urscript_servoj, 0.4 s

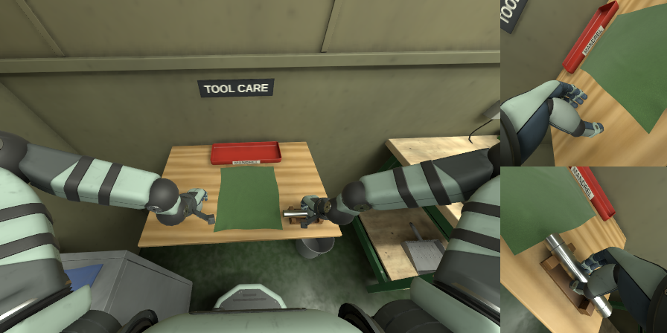R joints 128 41 24 136 31 34 -24, 398 -215 29, -10 -1 -99, 99 11 -10, 20, tips 13 24 104, 17 57 105, 3 56 105, -11 56 102. L joints 121 34 48 139 57 37 2, 415 158 73, 1 0 -100, -100 6 -1, 52, tips 13 -7 105, 18 -72 106, 4 -71 105, -10 -72 102. Torso joints 797. Base. Camera 132 -2 626, 64 -2 -77, -3 -100 0
servoj([2.2273, 0.7161, 0.4146, 2.3717, 0.5390, 0.5908, -0.4247]) # right
rq_move(191) # right
set_thumb([0.013, 0.024, 0.104]) # right
set_index([0.017, 0.057, 0.105]) # right
set_middle([0.003, 0.056, 0.105]) # right
set_ring([-0.011, 0.056, 0.102]) # right
servoj([2.1167, 0.5979, 0.8310, 2.4227, 0.9978, 0.6440, 0.0367]) # left
rq_move(92) # left
set_thumb([0.013, -0.007, 0.105]) # left
set_index([0.018, -0.072, 0.106]) # left
set_middle([0.004, -0.071, 0.105]) # left
set_ring([-0.010, -0.072, 0.102]) # left
set_torso([0.797])
set_base([0.000, 0.000, 0.0000])

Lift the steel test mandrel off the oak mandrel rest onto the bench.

servoj([2.3445, 0.6908, 0.4291, 2.4157, 0.6039, 0.5115, -0.3350]) # right
rq_move(238) # right
set_thumb([0.015, 0.049, 0.094]) # right
set_index([0.017, 0.040, 0.100]) # right
set_middle([0.003, 0.048, 0.102]) # right
set_ring([-0.011, 0.052, 0.101]) # right
servoj([2.1165, 0.5997, 0.8299, 2.4253, 0.9977, 0.6467, 0.0369]) # left
rq_move(90) # left
set_thumb([0.012, -0.007, 0.105]) # left
set_middle([0.003, -0.071, 0.105]) # left
set_base([0.000, 0.000, -0.0001])
